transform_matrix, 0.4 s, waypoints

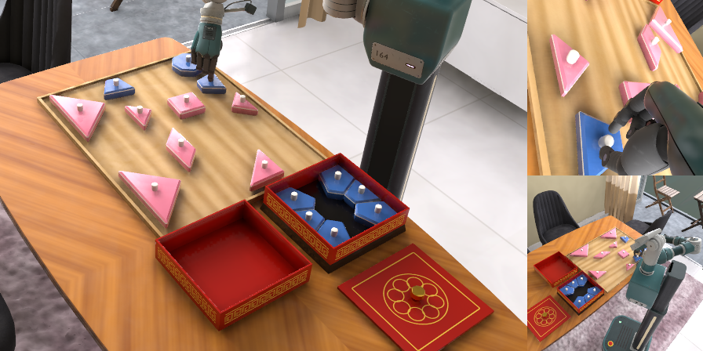R 182 -467 795, 0 -1 -100, 89 46 -1, 8, tips 15 31 123, 16 63 125, 6 43 73, -10 40 65, -21 39 58. Base. Camera 1622 486 1909, -68 -35 -65, -53 84 9
matrix: -0.458 0.889 -0.003 0.182 0.889 0.458 -0.013 -0.467 -0.010 -0.008 -1.000 0.795; gripper: 0.008; thumb: 0.015 0.031 0.123; index: 0.016 0.063 0.125; middle: 0.006 0.043 0.073; ring: -0.010 0.040 0.065; little: -0.021 0.039 0.058
base: 0.000 0.000 0.000

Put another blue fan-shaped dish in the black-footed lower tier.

matrix: -0.457 0.889 -0.002 0.182 0.889 0.457 -0.014 -0.467 -0.011 -0.008 -1.000 0.790; gripper: 0.000; thumb: 0.016 0.038 0.122; index: 0.017 0.055 0.123; middle: 0.006 0.043 0.071; ring: -0.010 0.040 0.063; little: -0.021 0.039 0.057
